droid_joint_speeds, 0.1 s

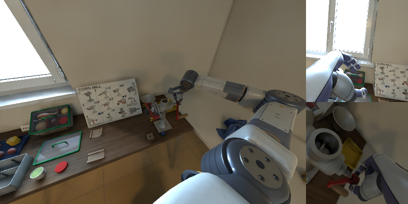R joints 101 98 -100 114 -116 73 -148, 425 -545 196, -19 -16 -97, 95 -30 -13, 11, tips 16 30 124, 16 65 125, 6 45 63, -10 42 56, -22 42 51. L joints -54 67 52 141 54 -11 67, 440 263 339, 51 -72 -47, -80 -20 -57, 48, tips 15 -15 124, 24 -78 125, 6 -79 126, -10 -40 66, -21 -39 59. Torso joints 749. Head -40 38. Camera 116 -56 624, 60 -51 -61, -64 -76 0

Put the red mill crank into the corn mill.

[-0.02, -0.05, 0.00, 0.04, -0.02, 0.02, 0.09, 1.00, 0.000, 0.000, 0.000, 0.000, 0.000, 0.000, 0.000, 0.000, 0.000, 0.000, 0.000, 0.000, 0.000, 0.000, 0.000, 0.01, 0.00, -0.01, 0.00, 0.00, 0.00, 0.00, 0.50, 0.000, 0.000, 0.000, 0.000, 0.000, 0.000, 0.000, 0.000, 0.000, 0.000, 0.000, 0.000, 0.000, 0.000, 0.000, 0.000, 0.00, 0.00]
